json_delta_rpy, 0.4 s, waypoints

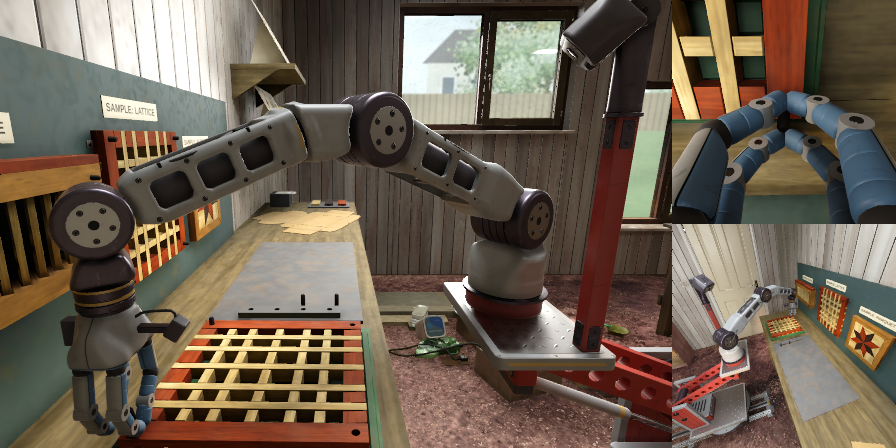R 920 407 907, -1 0 -100, 0 100 0, 0, tips 20 -3 145, 18 8 146, -18 6 147, -18 -5 147. Camera 657 808 1245, 1 -97 -23, -100 -1 0

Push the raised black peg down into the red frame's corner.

{"arm": {"position": {"x": -3.4, "y": -1.9, "z": 2.3}, "rotation": {"roll": 0.0, "pitch": -0.4, "yaw": 0.3}, "thumb": {"thumb_x": -1.1, "thumb_y": 15.0, "thumb_z": -8.0}, "index": {"index_x": 0.0, "index_y": -27.2, "index_z": -14.8}, "middle": {"middle_x": 0.0, "middle_y": -26.1, "middle_z": -15.1}, "ring": {"ring_x": 0.0, "ring_y": 26.0, "ring_z": -16.0}}}
